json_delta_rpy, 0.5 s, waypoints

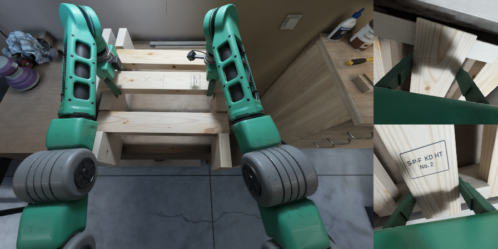R 640 -87 134, 0 -1 -100, 100 0 0, 89. L 640 289 134, 0 0 -100, 100 0 0, 89. Base. Camera 256 1 634, 37 1 -93, 2 -100 0

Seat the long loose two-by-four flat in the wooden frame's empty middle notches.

{"right": {"position": {"x": 2.1, "y": 0.7, "z": -20.5}, "rotation": {"roll": 0.0, "pitch": -0.1, "yaw": 0.0}, "grip": 0.76}, "left": {"position": {"x": 1.1, "y": 0.7, "z": -20.1}, "rotation": {"roll": 0.0, "pitch": -0.1, "yaw": 0.0}, "grip": 0.76}, "base": {"forward": 0.2, "left": -0.5, "turn_left": 0.0}}
